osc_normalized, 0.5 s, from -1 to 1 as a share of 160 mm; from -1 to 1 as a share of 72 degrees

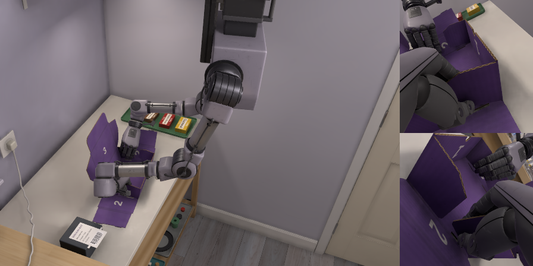R 416 -90 26, 27 12 -96, -8 99 11, 0, tips 15 43 123, 21 56 126, 5 54 125, -11 51 121, -29 50 109. L 382 140 25, -19 -16 -97, 7 98 -17, 0, tips 14 -44 121, 21 -54 125, 5 -56 127, -11 -45 121, -28 -48 109. Base. Camera 112 1337 1380, -1 -77 -64, -100 -5 7

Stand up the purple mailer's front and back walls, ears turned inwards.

[0.020, -0.034, -0.004, -0.001, -0.001, 0.030, 1.00, 0.000, 0.000, 0.000, 0.000, 0.000, 0.000, 0.000, 0.000, 0.000, 0.000, 0.000, 0.000, 0.000, 0.000, 0.000, -0.085, -0.064, -0.008, -0.002, -0.001, 0.039, 1.00, 0.000, 0.000, 0.006, 0.000, 0.009, -0.005, 0.000, 0.009, -0.011, 0.002, -0.012, 0.003, 0.000, 0.000, 0.000, 0.000, 0.000, 0.000]
